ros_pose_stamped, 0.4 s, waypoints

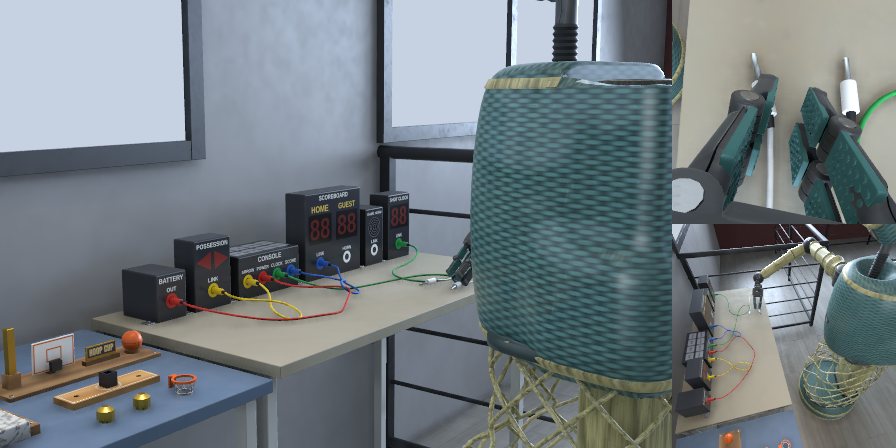R 633 -410 32, 8 72 -69, 99 -11 0, 22. Base. Camera -849 1317 515, 74 -65 -15, -66 -75 0
pose: {position: {x: 0.6329, y: -0.4102, z: 0.0323}, orientation: {x: -0.685, y: -0.611, z: -0.294, w: 0.265}}
gripper: {position: 0.0220}
base: {forward: 0.0000, left: 0.0000, turn_left: 0.000}

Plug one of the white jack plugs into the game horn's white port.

pose: {position: {x: 0.6307, y: -0.4322, z: 0.0752}, orientation: {x: -0.685, y: -0.612, z: -0.294, w: 0.265}}
gripper: {position: 0.0620}
